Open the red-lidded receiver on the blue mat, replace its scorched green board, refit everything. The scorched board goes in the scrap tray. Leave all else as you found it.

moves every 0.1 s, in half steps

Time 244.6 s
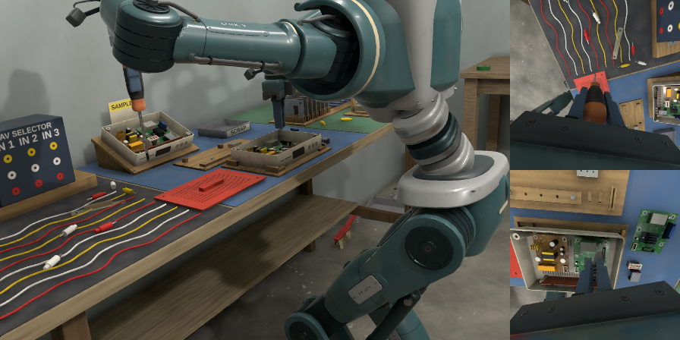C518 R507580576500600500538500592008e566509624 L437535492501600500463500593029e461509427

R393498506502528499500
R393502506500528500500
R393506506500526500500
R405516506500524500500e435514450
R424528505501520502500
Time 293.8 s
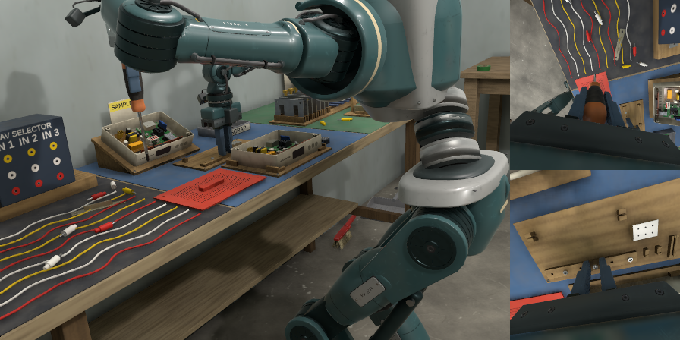C518 R472594571500600500562500578017e538521603 L438535490501600500462500592029e462509425

hold
R500500500500500500495
R500500500500500500497
hold
hold
R500500500500500500497
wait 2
R500492500e499488498
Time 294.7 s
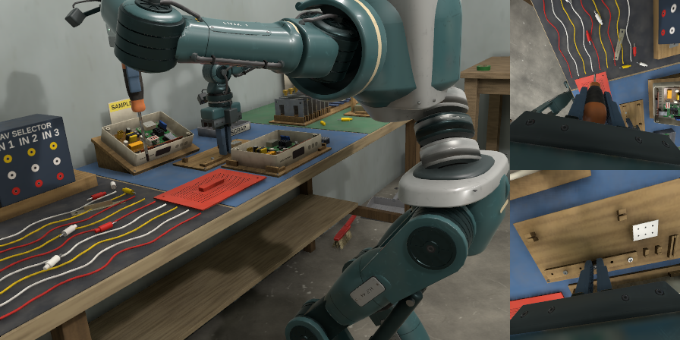C518 R472594571500600500562500578008e538521603 L438535490501600500462500592029e462509425

R500480500
R500458500
R504440499500496500500
R522442497500482500500
R542456494499468498500
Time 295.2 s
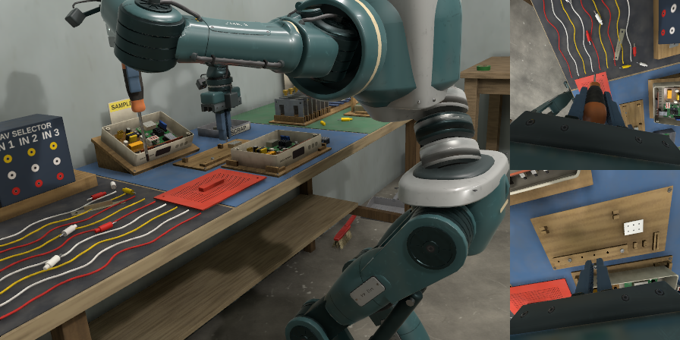C518 R474582571499600500557500582008e540514605 L438535490501600500462500592029e462509425

R554476491499458498500
R558492490500456500500
R558498490500456500500
R558500490502454499500
R558500490502454499500
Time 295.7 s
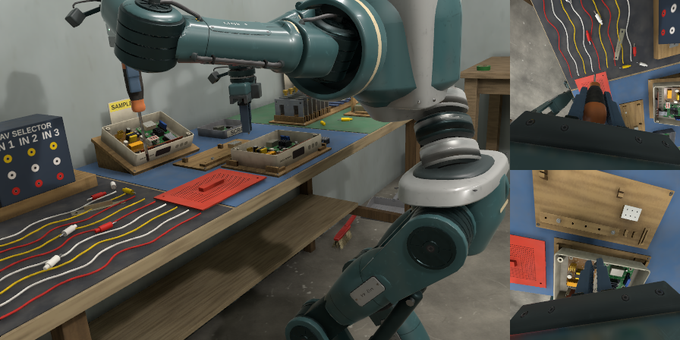C518 R489579568500600501519499598008e548510613 L438535490501600500462500592029e462509425

R558500490499456498500
R552506492499460498500
R546514493500464500500e518500512
R530526494500476500500e510504508
R513534498
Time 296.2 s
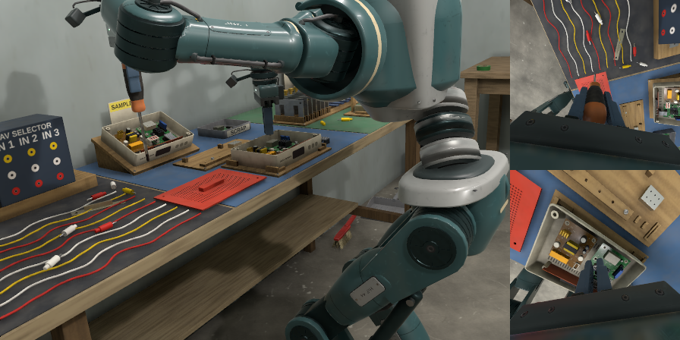C518 R502582566500600501484499599008e554510618 L438535490501600500462500592029e462509425

R504526499501498497500
hold
hold
hold
R503508501498502501500
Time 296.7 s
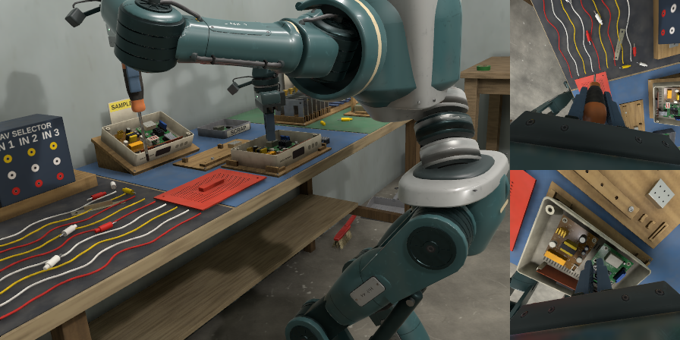C518 R503586566501600501483499599008e554512618 L438535490501600500462500592029e462509425

R506518501497502502500
R506520501
R503514501
R502508499
hold
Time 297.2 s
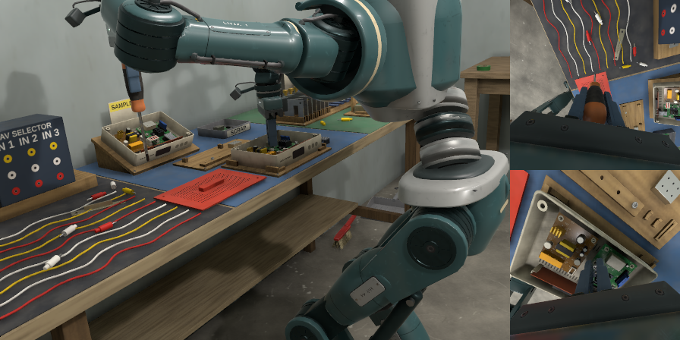C518 R504590566500600500484500599008e554515618 L438535490501600500462500592029e462509425

R500500500
hold
R500500500
R501506502
R501512502
R500510500
hold
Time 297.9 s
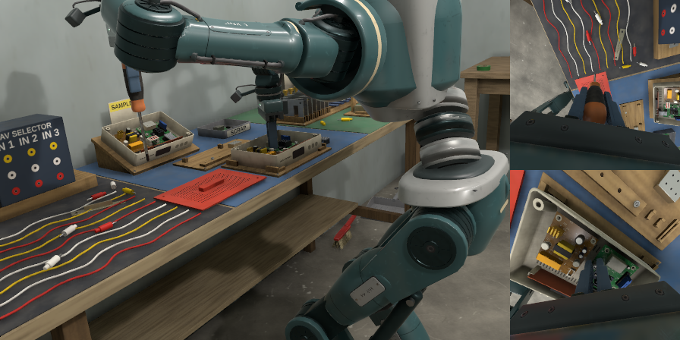C518 R504591566500600500484500599008e554516618 L438535490501600500462500592029e462509425

hold
hold
hold
hold
hold
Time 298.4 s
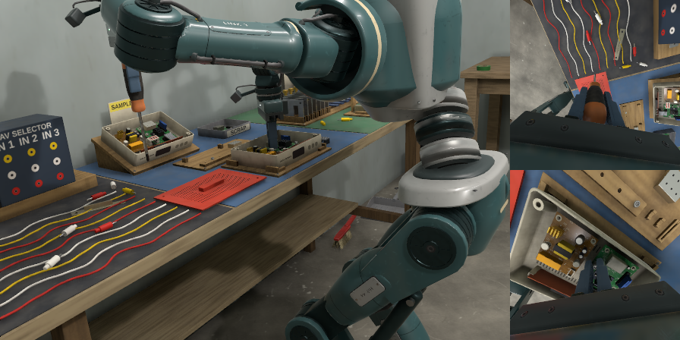C518 R504592566500600500484500599008e554516618 L438535490501600500462500592029e462509425

R500502500500500500506
hold
hold
hold
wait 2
R500474500 L517502518500498500500
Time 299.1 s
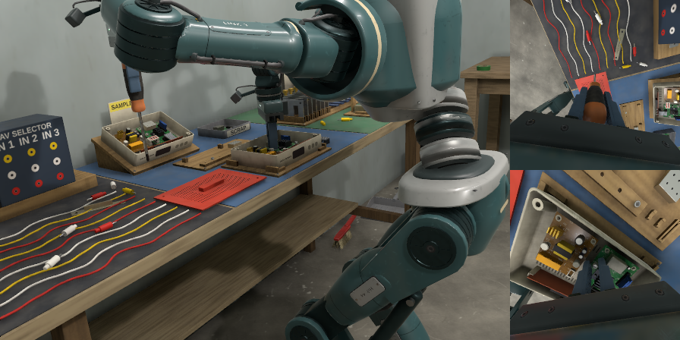C518 R504591566500600500484500599014e554516618 L438535490501600500461500592029e462509425

R501448502498502501500 L533504538500496500500
R515440512491510504500 L548504557500494500500
R530446523480522506500 L558506569500494500500
R540460531473530506500 L564508575500492500500
R544476533468534507503 L566508574500492500500
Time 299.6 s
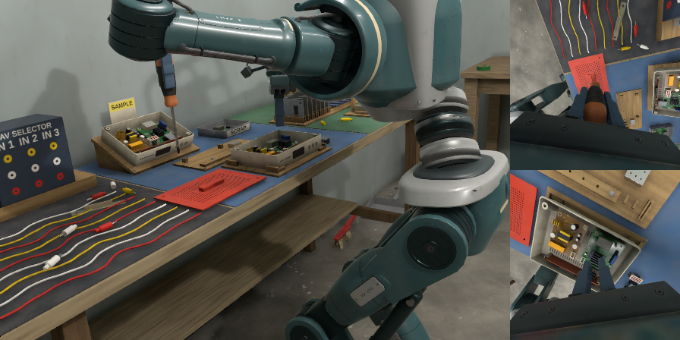C518 R511578572494599484501516599014e569512626 L453537508501600500456500590029e458506435

R545484535467536508500 L564508575500492500500e485474560
R546484537467536508500e623518526 L564506575502492499500
R544484538468536507500 L564506575502490499500
R543482536468536507500 L565506572500490500500
R543482536468536507500 L563508573500490500500
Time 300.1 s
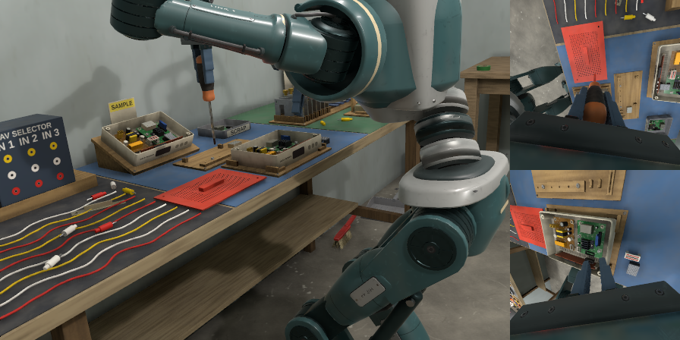C518 R523573582476588459531547583017e603518632 L471540528500600500448500585029e455499454

R542482537469534508503 L564508575502490499500
R538484535472530509500 L563508573502490499500
R533486531476526507500 L563506573500490500500
R523490523482520502500 L564506575500490500500
R514494514489514502500 L564508575500492500500
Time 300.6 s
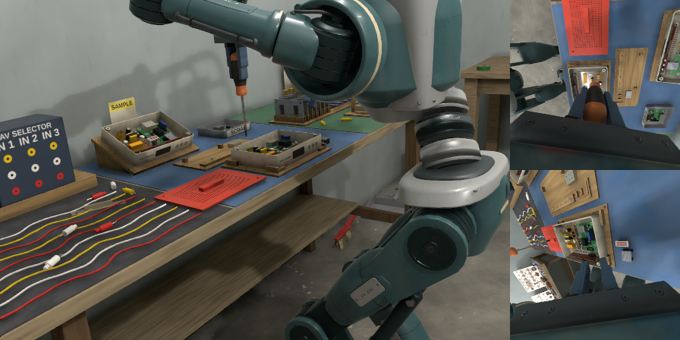C518 R532569590460576449546565561020e628522627 L488542549501600500440500580029e457494479

R507498507494506502500 L563508573502492499500
L562510572502492499500
L555516564500492500500
L544524552500494500500
L527530530502494499500
